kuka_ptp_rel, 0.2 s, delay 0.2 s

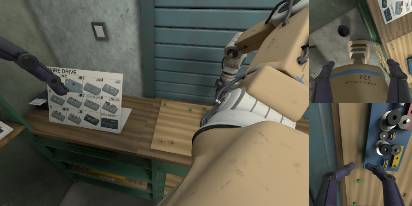R joints 19 123 -69 91 -42 31 -33, 99 -699 102, 0 0 -100, -39 92 0, 25, tips 0 -21 146, 0 20 147. L joints 166 -18 -131 64 -2 92 -40, 280 -46 437, 0 0 -100, 0 -100 0, 126, tips 0 75 146, 0 -74 147. Torso joints 514. Base. Head -54 40. Camera 67 -73 543, 44 -62 -65, -81 -58 0

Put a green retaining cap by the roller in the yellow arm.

R: PTP_REL {A1 -2.39, A2 -4.30, A3 5.07, A4 -4.92, A5 -3.33, A6 -1.00, A7 6.94}
R: GRIP(24.7)
L: PTP_REL {A1 0.12, A2 0.11, A3 0.06, A4 0.20, A5 -0.01, A6 -0.08, A7 0.02}
